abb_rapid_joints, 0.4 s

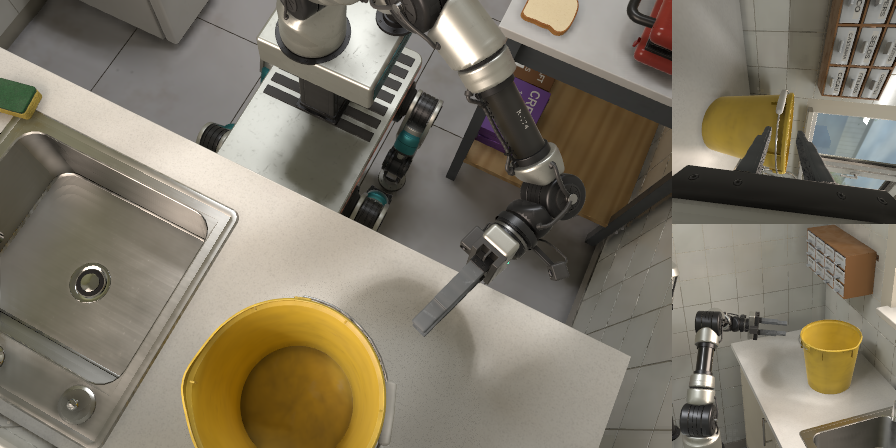R joints -65 43 3 82 -88 83 38, 504 447 264, 94 -32 -13, 10 -10 99, 46. Torso joints 213. Camera 689 396 1139, -28 -14 -95, -46 89 0
MoveAbsJ [-65.2,43.3,2.7,81.8,-87.6,83.4,38.3], vmax, fine, tool0;
g_MoveTo 45.7;
Set_torso [213.2];

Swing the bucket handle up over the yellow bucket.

MoveAbsJ [-67.2,49.6,-1.0,81.7,-98.3,81.3,39.6], vmax, fine, tool0;
